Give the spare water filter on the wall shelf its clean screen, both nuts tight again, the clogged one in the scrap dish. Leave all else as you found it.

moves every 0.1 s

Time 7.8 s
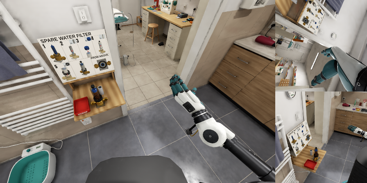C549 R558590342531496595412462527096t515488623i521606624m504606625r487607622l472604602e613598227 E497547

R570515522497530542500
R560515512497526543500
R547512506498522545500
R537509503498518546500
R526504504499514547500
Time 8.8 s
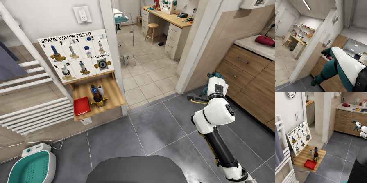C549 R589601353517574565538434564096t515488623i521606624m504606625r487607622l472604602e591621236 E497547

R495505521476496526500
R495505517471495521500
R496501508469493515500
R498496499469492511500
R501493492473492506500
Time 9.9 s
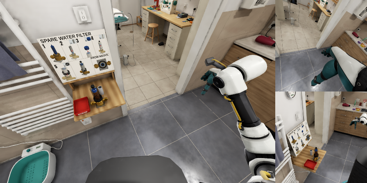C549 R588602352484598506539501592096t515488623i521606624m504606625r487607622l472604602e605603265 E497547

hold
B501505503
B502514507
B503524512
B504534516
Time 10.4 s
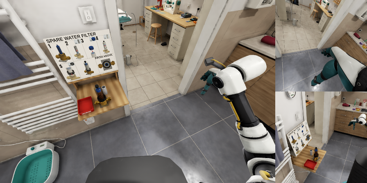C549 R587602352483598506539501592096t515488623i521606624m504606625r487607622l472604602e604604265 E497547

B505542520
B506550524
B507556527
B508562530
B508566533
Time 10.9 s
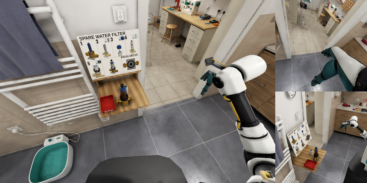C549 R587602352484598506539501592096t515488623i521606624m504606625r487607622l472604602e607604263 E497547

B508569534
B508570534
B508572535
B507570534
B507567532
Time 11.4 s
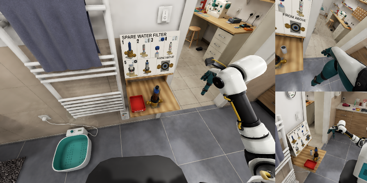C549 R588602352484598506539501592096t515488623i521606624m504606625r487607622l472604602e609604263 E497547

B507564531
B507558529
B507552526
B506545522
B504537518
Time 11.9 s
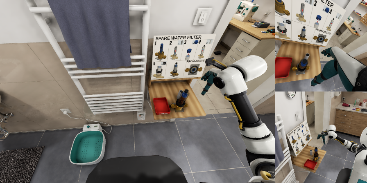C549 R589602352484599506539501592096t515488623i521606624m504606625r487607622l472604602e608603263 E497547

B503528514
B502517509
B501508504
hold
hold
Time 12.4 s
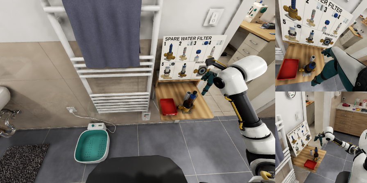C549 R588602353484598506539501592096t515488623i521606624m504606625r487607622l472604602e605603264 E497547

hold
hold
hold
hold
hold
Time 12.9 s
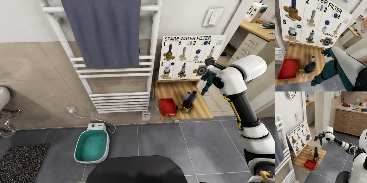C549 R588602352484598506539500592096t515488623i521606624m504606625r487607622l472604602e605604265 E497547

hold
R499498500 E494499
R498498500 E473496
E442491
E412487
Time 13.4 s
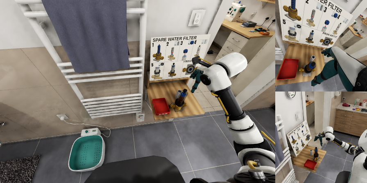C548 R571602363483598504526500597096t515488623i521606624m504606625r487607622l472604602e599604278 E489546

E397485
E402485
E429489
hold
hold
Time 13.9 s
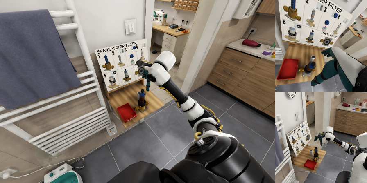C544 R513604379483598497486500599096t515488623i521606624m504606625r487607622l472604602e572605313 E466543

hold
hold
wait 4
Ri501500500r500489501l500498501
Ri502500500m501500500r500458494l502476507
Rm502500500r502436467l506446496
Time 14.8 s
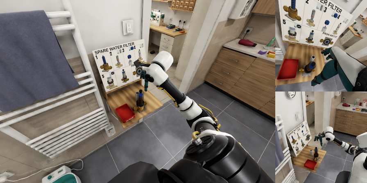C544 R512604379483598497485500599096t515488623i522605624m504606625r487579620l473590608e571605313 E465543

Ri502500500m502500500r503448447l507438468
Rr502477454l504461454
Rr501497476
Rr500500493l500501484
Rt500501500i500499500m500499500r500500497l501500495
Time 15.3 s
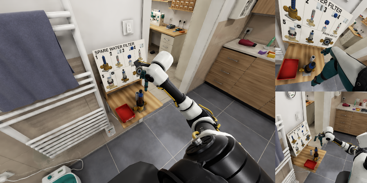C544 R512604379483598497485500599096t515488623i524605624m506606625r490540568l478539562e571605313 E465543

R500500499500501501500t500512501i500487501m500488500r500500498l501500497
R501503500500504502500i500492501
R503509501501509503500t500507501i500494500m500489500
R505514502501514505500t500504500i500497500l500500499
R507521503501518508500t500505501i500496500
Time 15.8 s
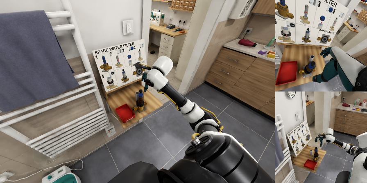C544 R513608380477597500499499600079t515499624i524594625m506593625r490540566l479539560e574606310 E465543

R508525503501521511500t500512501i500493501m500496500r500500497l500500497
R508531502503522514500t500504500i500498500m500498500r500500499l501500500
R508533499504521517500t500498499i500501500m501500500r500500501
R506535496506519519500t500494499m500502500r500500502l500500501
R504535494508518520500
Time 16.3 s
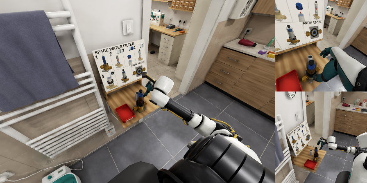C544 R516622381457589516531498595074t515503624i524592626m506592625r490540566l479539560e586607297 E465543

R503535493508516520500
R502530493507513517500
R501523495505510513500
R500515497503507509500
R500508499502504505500
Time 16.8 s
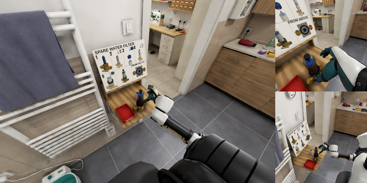C544 R517636380441572535550500586076t515501624i524593626m506592625r490540566l478539559e585617281 E465543

hold
R499501500501501501500
hold
hold
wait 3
R499498500
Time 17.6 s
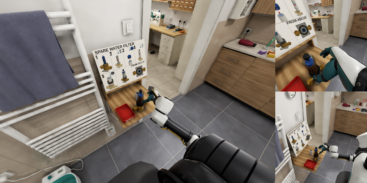C544 R517637380440570537552500585076t515501624i524593626m506592625r490540566l478539559e584618279 E465543

hold
hold
hold
R496501501500503500500
R492505502500508500500
R487509503500514500500
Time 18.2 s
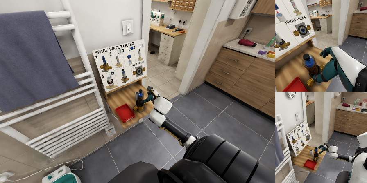C544 R516638380441570540556500583076t515501624i524593626m506592625r490540566l478539559e578622278 E465543

R483512504500520499500
R481514504499527499500
R481514503499533500500
R484513502500535500500
R488512501500536500500
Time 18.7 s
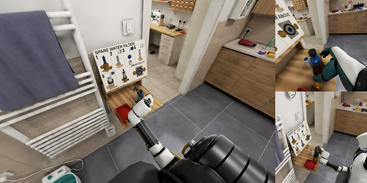C544 R510645383466571561587500549076t515501624i524593626m506592625r490540566l478539559e538636273 E465543

R491511501500537500500
R492510500500537500500
R493511500500537499500
R494511500500536499500
R495510500500532500500
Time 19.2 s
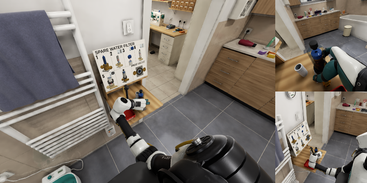C544 R508651384509571570599500487076t515501624i524593626m506592625r490540566l478539559e513630284 E465543

R497508500500527500500
R498506499500519500500
R499503499500512500500
R499501499500506501500
R500499499
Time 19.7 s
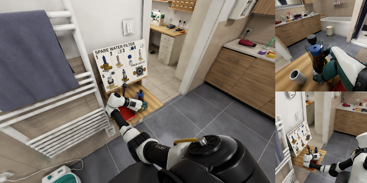C544 R508654384530571564590500457076t515501624i524593626m506592625r490540566l478539559e506623294 E465543

hold
R500498499500500500500
hold
hold
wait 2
R501498498
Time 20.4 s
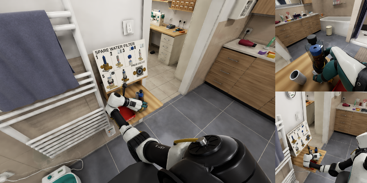C544 R508654384530571564590500457076t515501624i524593626m506592625r490540566l478539559e506623295 E465543

hold
hold
hold
R499499497
R499500496t500506500i500496500m500495500
R499500497500500499500
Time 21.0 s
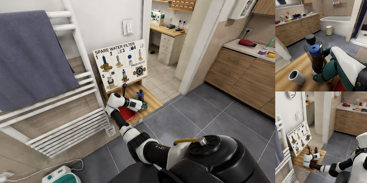C544 R508655383530571564590500457072t515504624i524591626m506590625r490540566l478539559e506623294 E465543

Rt500506500i500496500m500495500
R499498499t500505500i500496500m500495500
Rt500505500i500496500m500495500
Rt500505500i500496500m500495500
Rt500505500i500496500m500495500
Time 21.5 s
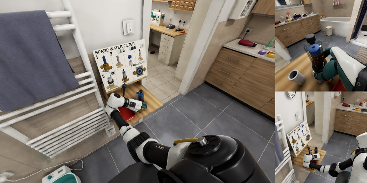C544 R508655383531571564590499457059t515510624i524585626m506583625r490540566l478539559e506623294 E465543

Rt500499500i500495500m500495500
Rm501500500
Ri500495500
Rt500508500i500497500m500496499
Rt501523497i499490499m499488498r500500497l501500498
Rt502537492i498483497m499482495
Rt503539490i498481497m499481495r500500497l501500497
